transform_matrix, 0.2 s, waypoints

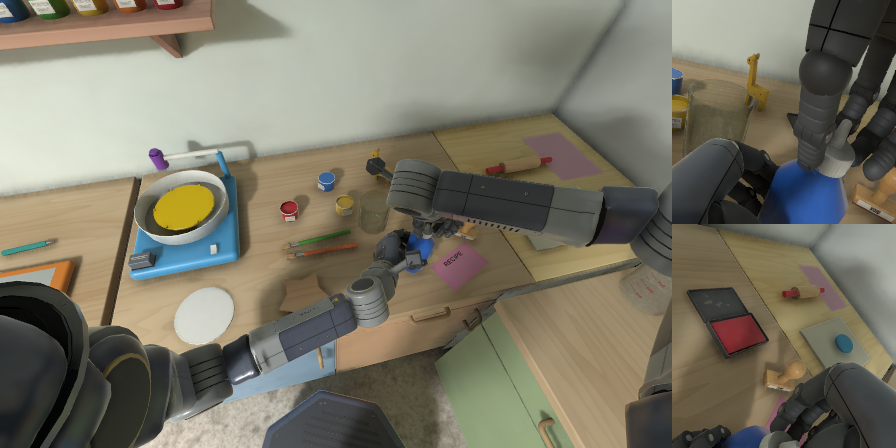R 508 -98 149, -3 -3 -100, 79 -61 0, 20, tips 16 28 124, 21 63 125, 4 63 125, -12 57 122, -28 60 109. L 504 -95 64, 42 -70 -57, -87 -49 -3, 48, tips 16 -16 124, 21 -79 125, 4 -78 126, -12 -74 122, -27 -72 109. Camera 105 15 667, 58 12 -80, 20 -98 0
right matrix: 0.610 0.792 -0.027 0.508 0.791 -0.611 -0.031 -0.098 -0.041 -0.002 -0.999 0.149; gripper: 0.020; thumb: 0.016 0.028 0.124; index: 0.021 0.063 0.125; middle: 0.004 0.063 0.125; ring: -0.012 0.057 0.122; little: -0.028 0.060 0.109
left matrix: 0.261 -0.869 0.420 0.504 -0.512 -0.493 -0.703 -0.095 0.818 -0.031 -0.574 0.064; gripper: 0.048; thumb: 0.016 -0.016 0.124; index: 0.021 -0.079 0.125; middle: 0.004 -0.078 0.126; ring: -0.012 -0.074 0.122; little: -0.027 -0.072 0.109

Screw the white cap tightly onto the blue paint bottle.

right matrix: 0.787 0.615 -0.040 0.508 0.614 -0.788 -0.027 -0.098 -0.048 -0.003 -0.999 0.147; gripper: 0.005; thumb: 0.021 0.068 0.105; index: 0.020 0.040 0.116; middle: 0.005 0.048 0.118
left matrix: 0.261 -0.868 0.422 0.504 -0.513 -0.495 -0.701 -0.094 0.818 -0.033 -0.575 0.064; gripper: 0.033; thumb: 0.015 -0.052 0.114; index: 0.021 -0.058 0.121; middle: 0.004 -0.065 0.122; ring: -0.012 -0.069 0.121
